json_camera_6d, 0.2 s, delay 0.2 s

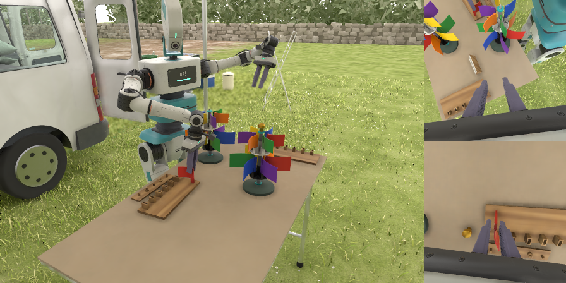R -99 130 1432, -12 89 44, -49 33 -81, 20. L 260 -322 1754, -31 95 8, -68 -28 68, 38. Base. Camera 1527, -1 -93 -38
{"right": {"position": [-0.099, 0.130, 1.432], "rotation": [0.863, 0.314, -0.397, -0.491, 0.329, -0.807], "gripper": 0.020}, "left": {"position": [0.260, -0.322, 1.754], "rotation": [-0.667, -0.151, -0.730, -0.680, -0.278, 0.679], "gripper": 0.038}, "base": [0.000, 0.000, 0.000]}

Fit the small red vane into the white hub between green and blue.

{"right": {"position": [-0.099, 0.130, 1.432], "rotation": [0.863, 0.311, -0.398, -0.491, 0.329, -0.807], "gripper": 0.000}, "left": {"position": [0.259, -0.322, 1.754], "rotation": [-0.667, -0.151, -0.730, -0.680, -0.278, 0.679], "gripper": 0.038}, "base": [0.000, 0.000, 0.000]}
